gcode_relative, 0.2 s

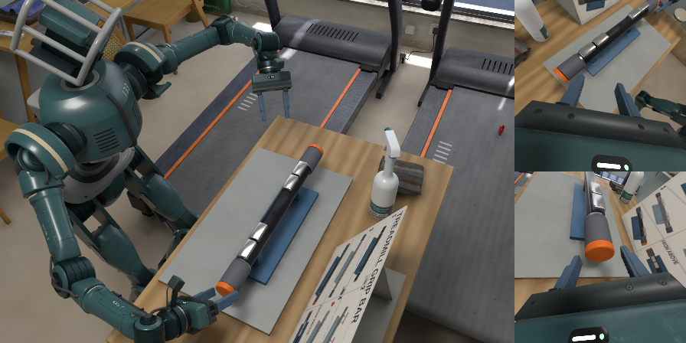R 601 -257 94, 24 86 -44, 87 1 49, 72. L 488 250 218, 40 -56 -72, -82 -58 0, 56. Base. Camera 998 -666 1082, -38 58 -72, 87 48 -7

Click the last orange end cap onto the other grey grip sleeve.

T1 G91 G1 X-4.8 Y-26.5 Z10.3 A-0.8 B2.9 C-3.5 S72.4
